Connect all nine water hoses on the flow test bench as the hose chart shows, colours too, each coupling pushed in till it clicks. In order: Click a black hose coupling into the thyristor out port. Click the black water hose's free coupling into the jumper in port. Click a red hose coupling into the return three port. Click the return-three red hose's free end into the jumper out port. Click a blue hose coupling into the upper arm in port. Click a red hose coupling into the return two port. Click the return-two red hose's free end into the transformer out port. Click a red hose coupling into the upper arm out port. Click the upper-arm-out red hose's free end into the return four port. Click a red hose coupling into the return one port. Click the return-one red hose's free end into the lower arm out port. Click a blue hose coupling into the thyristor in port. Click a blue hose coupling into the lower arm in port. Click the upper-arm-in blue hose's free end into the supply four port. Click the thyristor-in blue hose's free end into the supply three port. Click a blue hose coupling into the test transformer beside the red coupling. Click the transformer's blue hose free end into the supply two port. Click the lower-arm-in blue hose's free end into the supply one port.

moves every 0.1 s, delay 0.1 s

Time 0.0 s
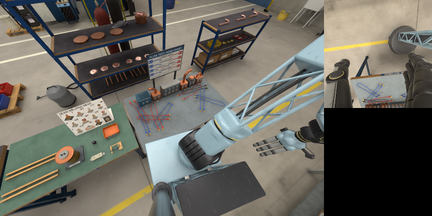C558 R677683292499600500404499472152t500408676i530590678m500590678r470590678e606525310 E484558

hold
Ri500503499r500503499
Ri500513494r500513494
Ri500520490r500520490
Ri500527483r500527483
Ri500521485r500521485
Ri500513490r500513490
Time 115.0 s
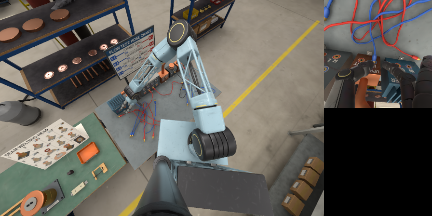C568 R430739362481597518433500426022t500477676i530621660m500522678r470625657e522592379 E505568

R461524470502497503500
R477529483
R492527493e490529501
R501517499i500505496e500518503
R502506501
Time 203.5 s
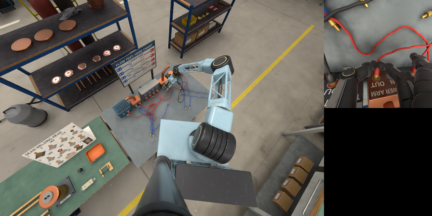C568 R525783439477597492429477434000t500487674i530595676m500506675r470595676e597640378 E505568

R488498514t500512495i500502499m500482491r500502499
R486497517t500508497i500505498m500487495r500505498
R488498515t500505498i500508496m500492496r500508496
R497502502500499500500t500506498i500508496m500490496r500508496
R505499494t500507497i500507496m500488495r500507497
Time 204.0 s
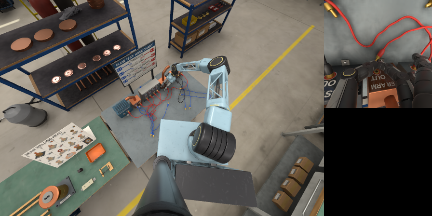C568 R522782443476597492429477433000t500488674i530601674m500506676r470600673e594641379 E506568

R506499494t500508497m500487494r500504498
Rt500509496i500502499m500485493
Rt500510496i500499500m500484492
Ri500496502m500485493r500496502
Rt500503498i500492504m500494497r500492504
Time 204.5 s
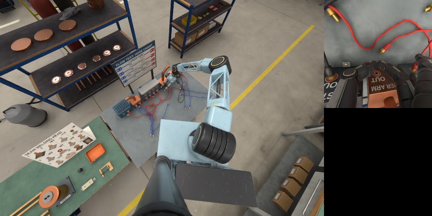C568 R522782442476597493430477433000t500488674i530605671m500506676r470605671e595641379 E505568

Rt500499500i500491504m500501500r500491504
R500499498t500498500i500496502m500501500r500496502
R504494492t500496501i500507497m500505501r500507496
R507489485500501499500t500492501i500516491m500511501r500520488
R506489481500505497500t500490501i500520487m500513502r500520487
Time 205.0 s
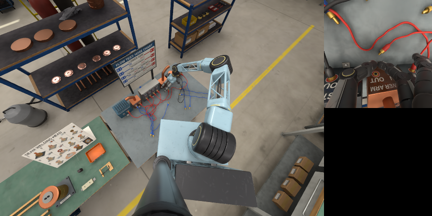C568 R524781440476597493429478433002t500485675i530602673m500510677r470602672e596639378 E505568

R501492480500510495500i500516489m500510501r500515489
R499496482500513493500i500512491r500510492
R499496483500515492500i500507494
R499497483500515492500e474471508
R498497483500515492500t500501500m500499500r500502499
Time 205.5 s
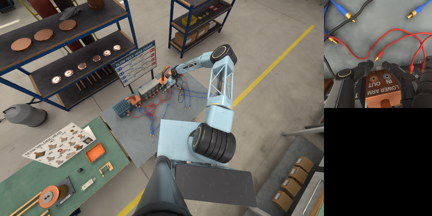C568 R524778431485599497415486449022t500476676i530623658m500522678r470623658e592623381 E505568

R498498482500515492500
R498497483500515492500
R499498485500513493500
R499498490500510494500
R500499494
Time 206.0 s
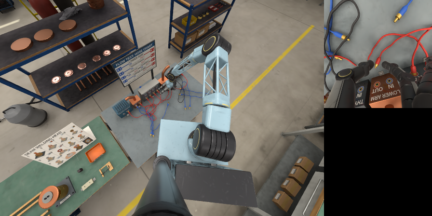C568 R524776423498600500404498472020t500477676i530624657m500521678r470625657e576610384 E505568

R500499498499502498500
hold
R500500500500500500500
hold
hold
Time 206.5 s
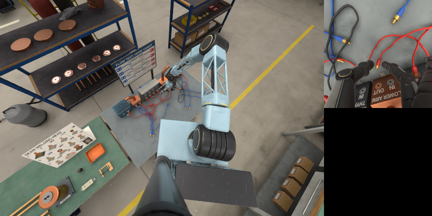C568 R524776422500600500403500475020t500477676i530624657m500521678r470625657e571608385 E505568

hold
Rt500502500i500499501m500498500r500501499
Ri500489509r500493506
Rt500502500r500489509
Ri500489509r500490508
Ri500488508r500489508
Ri500488508r500488508
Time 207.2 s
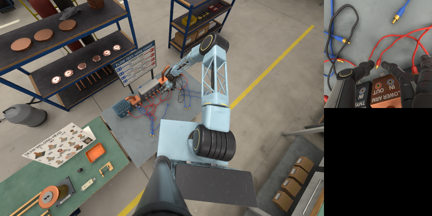C568 R524776422500600500403500475016t500479676i530613667m500519678r470611668e571608385 E505568

Ri500488507r500490506
Ri500487507r500493504
Ri500487506r500494503
Ri500487506r500494503
Ri500489504r500494503
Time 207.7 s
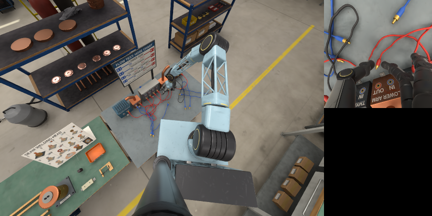C568 R524776422500600500403500475016t500479676i530595677m500519678r470599676e571608385 E505568

Ri500491503r500494502
hold
Ri500494501r500496501
Ri500495501r500494502
R499500500i500495501r500493502
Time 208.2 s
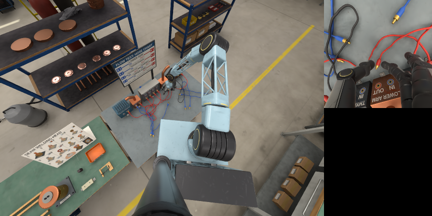C568 R524776422500600500403500475016t500479676i530581682m500519678r470590679e571608385 E505568

Ri500495501r500494502
Rr500494501
R500500499i500496500r500495501
Ri500497500r500495501
Ri500496500r500495501
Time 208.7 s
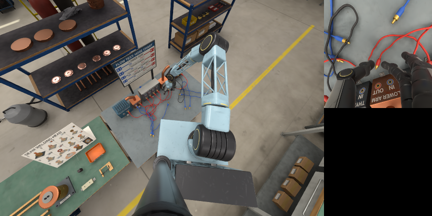C568 R524776422500600500403500475016t500479676i530573683m500519678r470579682e571608385 E505568

R499503500500503500500i500494500r500494501
R497509500500508500500i500494500r500494500
R495516499500513500500i500494500r500495500
R494519499500516500500i500494499r500495500
R494520499500515500500i500495499r500494500e487516503
